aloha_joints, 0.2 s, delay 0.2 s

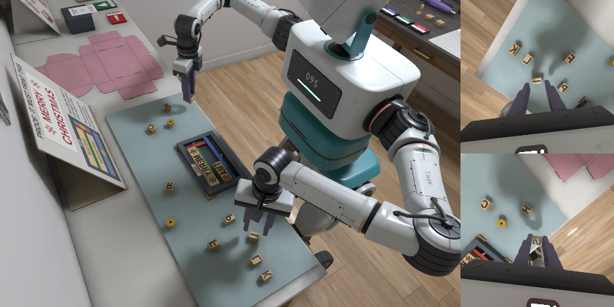R joints 105 81 -102 124 -86 91 -89, 350 -355 876, 0 0 -100, -74 -67 0, 27. L joints 103 49 -104 118 -84 83 -64, 396 197 864, 0 0 -100, 76 -65 0, 40. Torso joints 287. Base. Camera 692 503 1626, -35 -56 -75, -88 47 7
[1.806, 0.861, -1.810, 2.057, -1.465, 1.449, -1.109, 0.31, 1.838, 1.414, -1.777, 2.165, -1.507, 1.594, -1.555, 0.21, 0.287, 0.000, 0.000, 0.000]

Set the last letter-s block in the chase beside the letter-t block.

[1.806, 0.861, -1.810, 2.058, -1.466, 1.448, -1.109, 0.32, 1.847, 1.097, -1.800, 2.194, -1.462, 1.512, -0.976, 0.18, 0.287, 0.000, 0.000, 0.000]
